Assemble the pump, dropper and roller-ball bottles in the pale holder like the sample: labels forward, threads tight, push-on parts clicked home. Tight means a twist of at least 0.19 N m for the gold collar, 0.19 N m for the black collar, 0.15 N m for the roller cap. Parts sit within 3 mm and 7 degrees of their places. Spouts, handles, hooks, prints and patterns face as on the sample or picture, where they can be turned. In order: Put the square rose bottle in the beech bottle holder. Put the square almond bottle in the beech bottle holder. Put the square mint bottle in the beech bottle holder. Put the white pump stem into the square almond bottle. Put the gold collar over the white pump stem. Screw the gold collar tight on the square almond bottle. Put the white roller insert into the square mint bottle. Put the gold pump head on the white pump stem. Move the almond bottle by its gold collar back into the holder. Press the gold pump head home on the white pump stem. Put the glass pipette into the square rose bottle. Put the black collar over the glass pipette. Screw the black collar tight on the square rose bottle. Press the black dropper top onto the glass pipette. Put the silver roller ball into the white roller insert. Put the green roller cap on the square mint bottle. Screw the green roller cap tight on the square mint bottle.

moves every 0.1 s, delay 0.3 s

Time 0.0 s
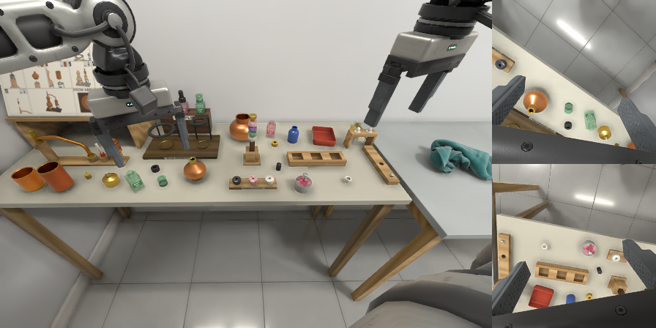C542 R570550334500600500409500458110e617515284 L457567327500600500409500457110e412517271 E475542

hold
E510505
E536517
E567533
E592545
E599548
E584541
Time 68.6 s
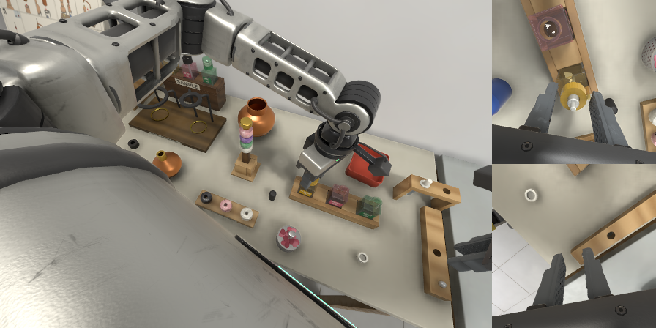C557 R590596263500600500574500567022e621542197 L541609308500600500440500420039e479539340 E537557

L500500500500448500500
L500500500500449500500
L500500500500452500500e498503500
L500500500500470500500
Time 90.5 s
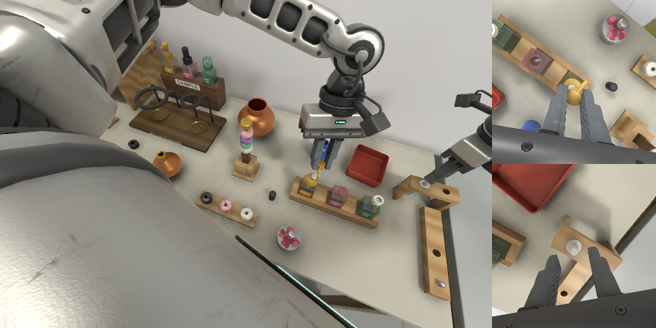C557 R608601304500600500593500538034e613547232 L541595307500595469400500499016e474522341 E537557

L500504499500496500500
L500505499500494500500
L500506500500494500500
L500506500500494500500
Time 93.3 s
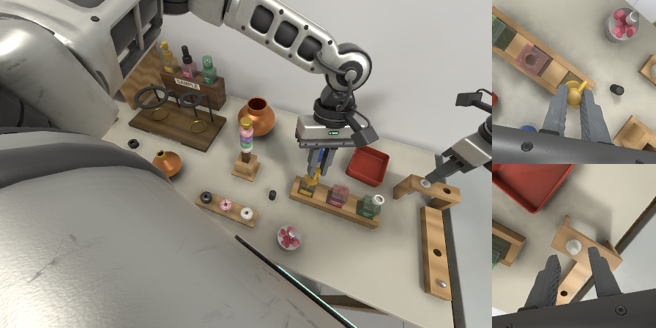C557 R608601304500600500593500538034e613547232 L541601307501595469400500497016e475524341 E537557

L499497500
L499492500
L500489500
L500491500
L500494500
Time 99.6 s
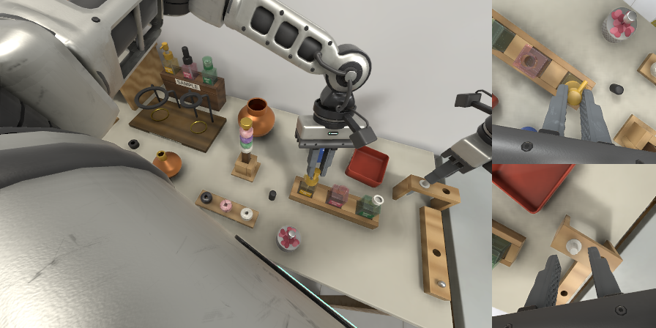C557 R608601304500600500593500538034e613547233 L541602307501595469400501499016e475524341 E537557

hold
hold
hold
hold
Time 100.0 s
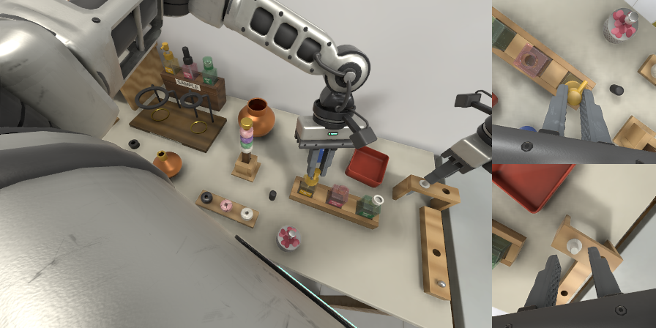C557 R608601304500600500593500538034e613547232 L541601307501595469400501498016e475524341 E537557

hold
L498496500500500501500
L498492500
L500490500
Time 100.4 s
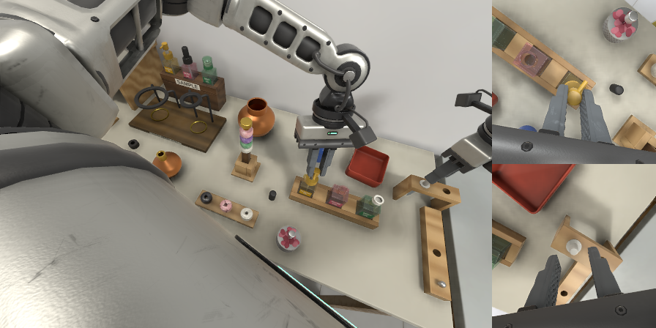C557 R608601304500600500593500538034e613547232 L541602307501595469400501498016e475524341 E537557

L500491500
hold
L500498500
hold
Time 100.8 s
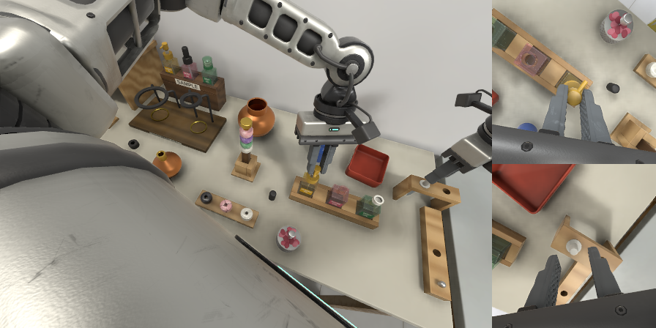C557 R608601304500600500593500538034e613547232 L541598307500595469400500498016e474522341 E537557

hold
L493497509500494500500
L485494520500486500500
L475490531500479500500
L469488537500475500500e448493501
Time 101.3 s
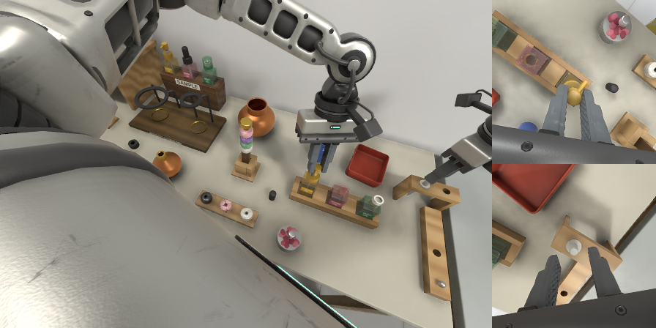C557 R608601304500600500593500538034e613547232 L539597309501595469400500494016e472522342 E537557

L466487540499473500500e446493497
L465488540499472500500e449496493
L464489538500472500500e448499489
L461490536500472500500e448501485
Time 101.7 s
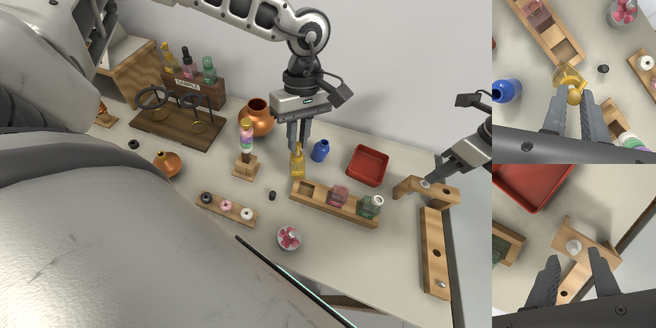C557 R608601304500600500593500538034e613547232 L527593324513595471409500460016e451520342 E537557

L458491533500472500500
L456493530500472500500
L454495527499472500500
L452496524499472500514
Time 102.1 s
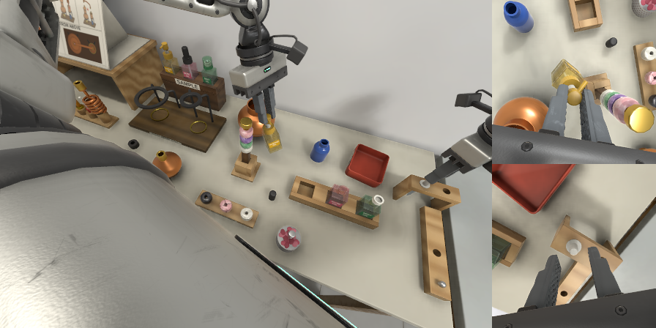C557 R608601304500600500593500538034e613547232 L510588340524595479434500425016e428520336 E537557

L450498520500472500500
L448500516500472500500
L447502512500472500500
L447503509500472500500
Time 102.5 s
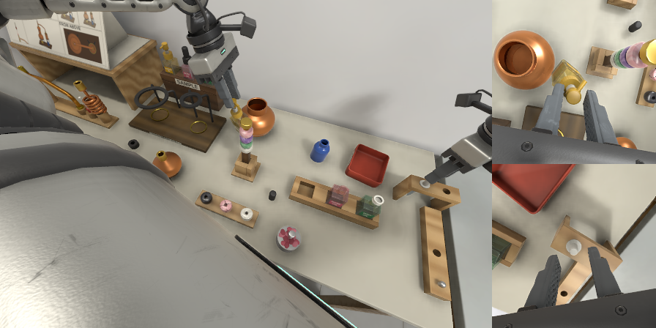C557 R608601304500600500593500538034e613547232 L486586351532594492476500403030e408527323 E537557

L447504506500472500500e474527455
L446505505500472500500
L447505504500472500500
L446505504500472500500
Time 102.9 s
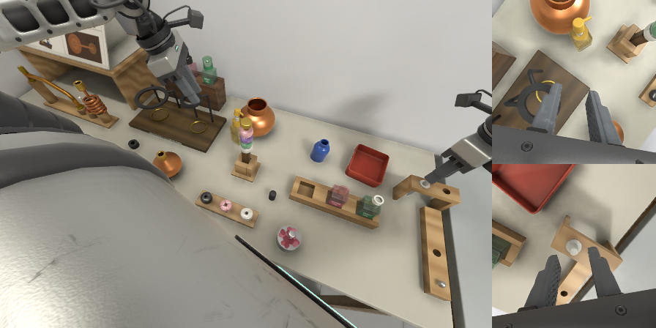C557 R608601304500600500593500538034e613547232 L463587355534594506519500402030e394538304 E537557

L446505504501472500500e492514462
L446506504501472500500e495514465
L446505504500472500500e497511470
L446505504500472500500e498507474
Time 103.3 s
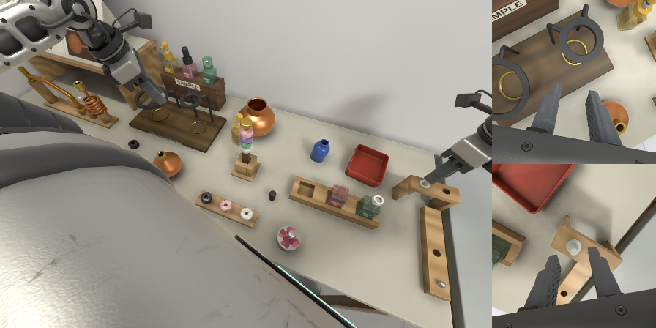C557 R608601304500600500593500538034e613547232 L442589357530594518554500416030e388546286 E537557

L446505504501472500500e499504477
L446505504501472500500e500504482
L446505504500472501500e501505487
L446505504500472501500
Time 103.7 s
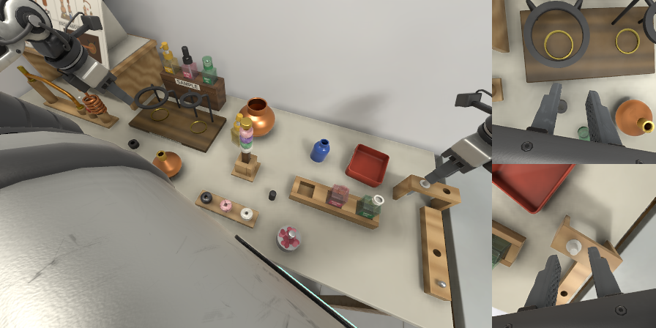C557 R608601304500600500593500538034e613547232 L419591358520593530584500446030e387549274 E537557

L447506504501472500500
L446507503501472500500e500501497
L447510504500472500500e501504502
L448514504500471501500e501503506
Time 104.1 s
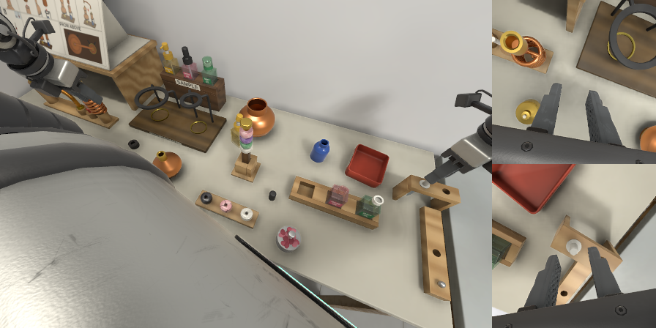C557 R608601304500600500593500538034e613547232 L395594360506593536599500485030e387551269 E537557

L451520504501471501500e502505508
L455527503501472501500
L463535503501473501500
L472540503501474501500
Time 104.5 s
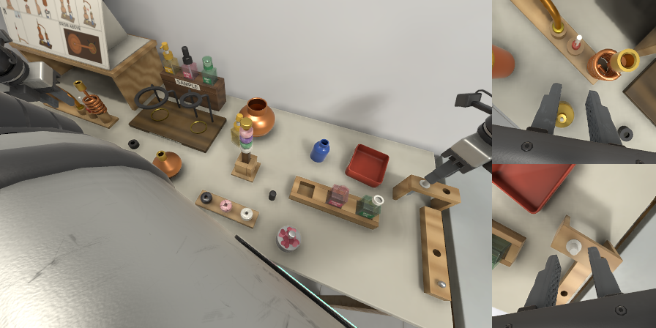C557 R608601304500600500593500538034e613547232 L372600362490593535596500529030e388552271 E537557

L484536502500479501500e505511514
L494527501500485501500e505511510
L500514501
L501504501500498500500
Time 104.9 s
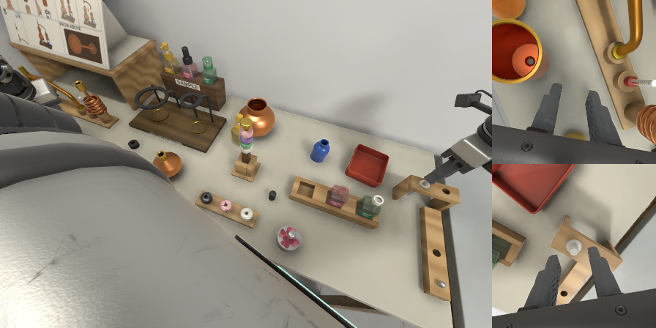C557 R608601304500600500593500538034e613547232 L359617363476593528577500564030e389555277 E537557

hold
hold
L509494495500507499500
L518486490499515499500
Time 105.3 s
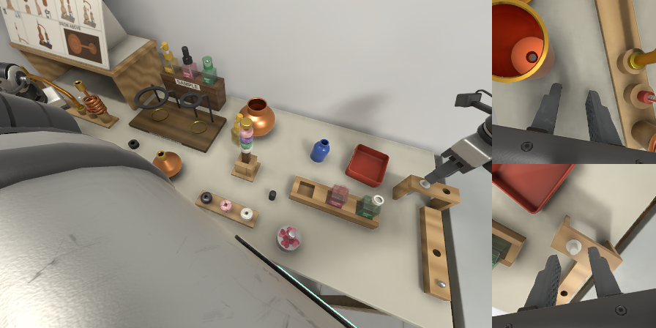C557 R608601304500600500593500538034e613547232 L359620363475593527574500567030e390557279 E537557

L528479485497523499500
L536476483497529498500e496491474
L541475482496531498500e498493476
L543475482496532498500e498492480
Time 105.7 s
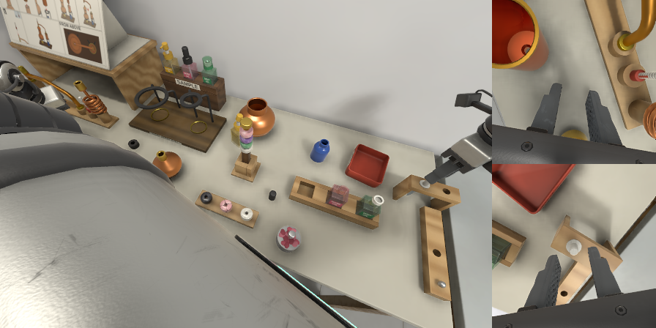C557 R608601304500600500593500538034e613547232 L366614359481594530586501551030e389555272 E537557

L545477483496532499500e498490485
L546479484496532500511e498490491
L547482486495533500500e498491497
L549484488495533500500e497491501
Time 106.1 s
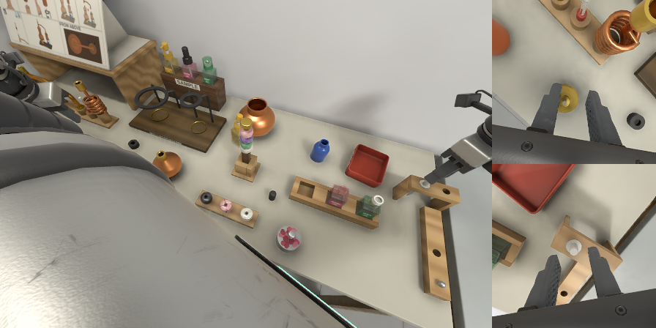C557 R608601304500600500593500538034e613547232 L385603351498595530600501506030e388551263 E537557

L550486490496532501500e497491508
L551489490496532501500e497492512
L552491492496532501500e498494520
L552493494496532502500e498493526
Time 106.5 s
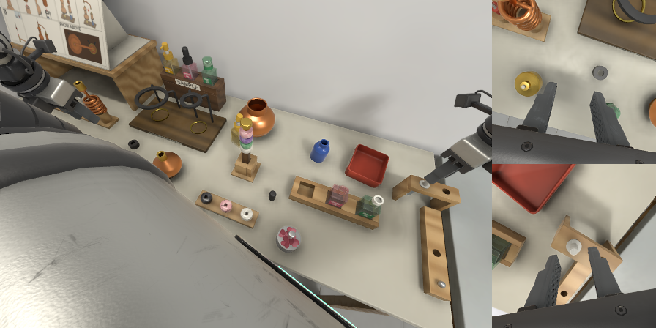C557 R608601304500600500593500538034e613547232 L406596346509597522591501459041e387547263 E537557

L552496496497532503500e499492532
L552498497498532503500e501490537
L553498499498532503500e504489544
L553499501498531503500e509487551
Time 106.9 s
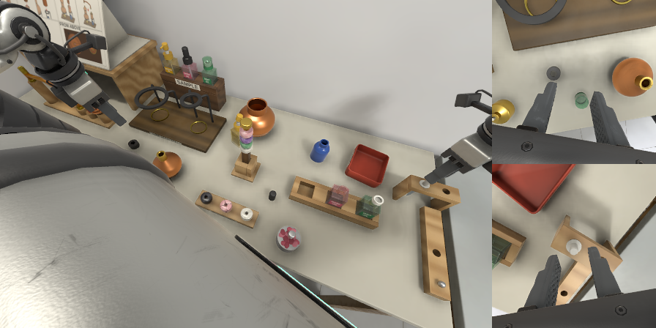C557 R608601304500600500593500538034e613547232 L428593343513598511561501421041e386544274 E537557

L552500503498531503500e514487554
L552500504499532503500
L552501506500532503500
L552502508500531504500
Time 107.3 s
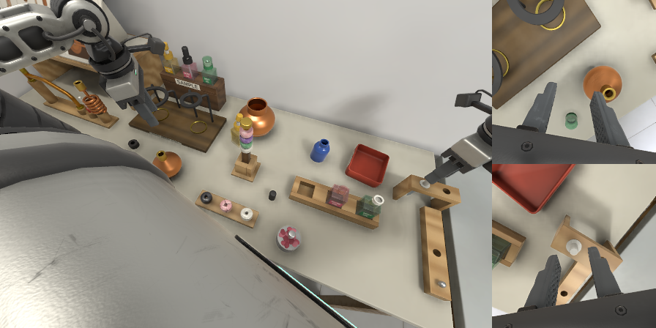C557 R608601304500600500593500538034e613547232 L451592343511599502517500401041e390538295 E537557

L551502511501531504500
L551502512502532503500
L550503512502532503500e548484541
L547503513502530502500e549485534
